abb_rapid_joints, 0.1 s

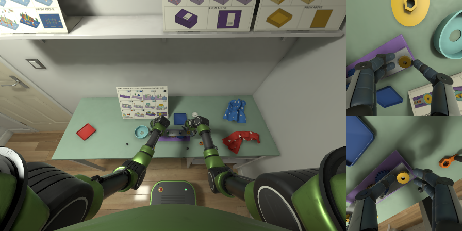R joints -6 6 77 34 -61 120, 530 -124 876, -2 -1 -100, -57 -82 2, 38, tips 0 -28 145, 12 27 146, -12 27 147. L joints -20 11 72 -39 -76 -96, 532 124 876, -2 -1 -100, 56 83 -2, 38, tips 0 28 145, 12 -27 147, -12 -27 147. Torso joints 804. Base. Head 0 57. Camera 103 -1 1796, 54 0 -84, 0 -100 0
T_ROB_R: MoveAbsJ [-5.5,6.4,77.2,33.9,-61.2,119.5], vmax, fine, tool0;
T_ROB_R: g_MoveTo 38.0;
T_ROB_R: Set_thumb [0.0,-27.9,145.2];
T_ROB_R: Set_index [11.5,26.9,146.4];
T_ROB_R: Set_middle [-11.5,27.3,146.9];
T_ROB_L: MoveAbsJ [-20.2,10.6,71.8,-39.2,-75.6,-96.2], vmax, fine, tool0;
T_ROB_L: g_MoveTo 37.8;
T_ROB_L: Set_thumb [0.0,27.9,145.1];
T_ROB_L: Set_index [11.5,-27.4,146.5];
T_ROB_L: Set_middle [-11.5,-26.7,146.6];
Set_torso [803.5];
Set_base [0.0,0.0,0.0];
Set_head [0.1,57.3];

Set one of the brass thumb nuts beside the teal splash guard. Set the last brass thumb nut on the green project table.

T_ROB_R: MoveAbsJ [-7.9,3.6,80.3,24.4,-50.0,140.8], vmax, fine, tool0;
T_ROB_R: g_MoveTo 38.1;
T_ROB_R: Set_thumb [0.0,-27.7,145.2];
T_ROB_R: Set_index [11.5,27.0,146.3];
T_ROB_R: Set_middle [-11.5,26.9,146.9];
T_ROB_L: MoveAbsJ [-19.3,6.9,76.3,-36.7,-63.6,-112.6], vmax, fine, tool0;
T_ROB_L: g_MoveTo 38.3;
T_ROB_L: Set_thumb [0.0,27.6,145.2];
T_ROB_L: Set_index [11.5,-27.3,146.9];
T_ROB_L: Set_middle [-11.5,-26.6,146.8];
Set_base [0.1,-0.1,0.0];
